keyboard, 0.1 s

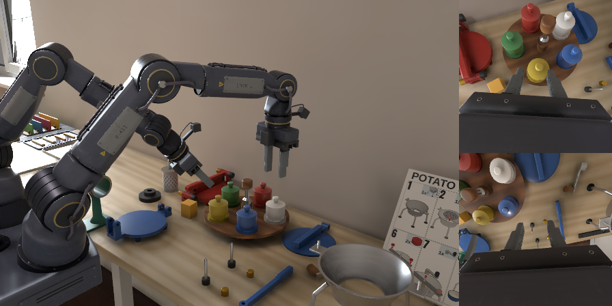R 124 425 1057, 0 100 0, 63 0 -78, 42. L -65 514 1191, 59 76 26, 40 0 -92, 42. Base. Camera 687, 0 34 94, 100 -1 0

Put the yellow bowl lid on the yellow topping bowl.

L> a19 r15 s2
